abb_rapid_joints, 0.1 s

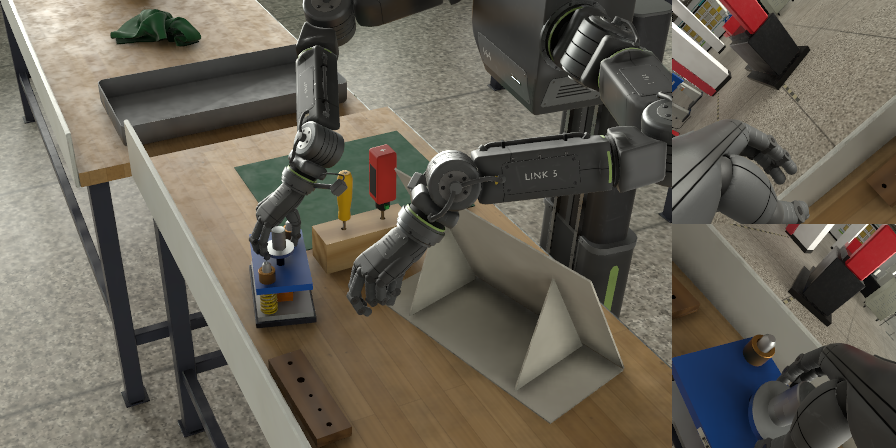R joints 79 12 -114 82 40 -51 84, 557 27 108, -1 -1 -100, 97 24 -2, 47, tips 12 11 105, 20 70 105, 5 71 105, -8 33 54, -18 33 48. L joints 115 82 -122 101 74 -49 31, 524 448 296, 0 0 -100, -100 -10 0, 24, tips 13 -21 105, 20 -58 106, 5 -58 105, -9 -34 55, -19 -34 49. Torso joints 898. Base. Camera 873 1370 1093, -25 -79 -56, -95 31 -1
T_ROB_R: MoveAbsJ [78.9,12.1,-113.8,82.0,40.5,-51.1,83.5], vmax, fine, tool0;
T_ROB_R: g_MoveTo 47.1;
T_ROB_R: Set_thumb [11.6,10.8,104.6];
T_ROB_R: Set_index [20.4,70.3,105.3];
T_ROB_R: Set_middle [5.2,70.7,105.1];
T_ROB_R: Set_ring [-8.1,33.5,53.6];
T_ROB_R: Set_little [-17.6,32.9,48.4];
T_ROB_L: MoveAbsJ [115.1,81.8,-121.6,100.6,73.8,-49.3,31.2], vmax, fine, tool0;
T_ROB_L: g_MoveTo 23.9;
T_ROB_L: Set_thumb [12.7,-21.3,104.9];
T_ROB_L: Set_index [20.2,-57.7,105.5];
T_ROB_L: Set_middle [4.9,-57.9,105.5];
T_ROB_L: Set_ring [-8.6,-34.1,55.2];
T_ROB_L: Set_little [-18.6,-34.2,48.6];
Set_torso [897.8];
Set_base [0.0,0.0,0.0];

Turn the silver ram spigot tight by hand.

T_ROB_R: MoveAbsJ [75.0,2.4,-109.4,72.8,43.2,-76.4,110.7], vmax, fine, tool0;
T_ROB_R: g_MoveTo 32.1;
T_ROB_R: Set_thumb [14.0,28.2,101.6];
T_ROB_R: Set_index [19.0,59.7,104.4];
T_ROB_R: Set_middle [5.2,60.1,103.3];
T_ROB_R: Set_ring [-8.1,33.5,52.0];
T_ROB_R: Set_little [-16.9,32.9,47.2];
T_ROB_L: MoveAbsJ [115.0,81.7,-121.6,100.5,73.9,-49.3,31.2], vmax, fine, tool0;
T_ROB_L: g_MoveTo 24.1;
T_ROB_L: Set_thumb [11.9,-21.1,104.9];
T_ROB_L: Set_index [20.2,-57.8,105.5];
T_ROB_L: Set_ring [-8.6,-34.2,54.9];
T_ROB_L: Set_little [-18.3,-34.2,48.2];
